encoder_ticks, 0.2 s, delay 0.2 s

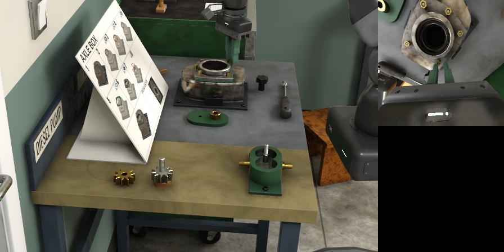R joints 31 35 93 0 52 -60, 416 -292 949, -1 0 -100, 49 -87 -1, 14. Torso joints 475. Base. Camera 662 1308 1608, -7 -87 -48, -100 7 2
2399,2448,3111,2044,2638,1364,14,475,0,0,2048

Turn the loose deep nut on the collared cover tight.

2395,2443,3119,2050,2630,1364,13,475,0,0,2049
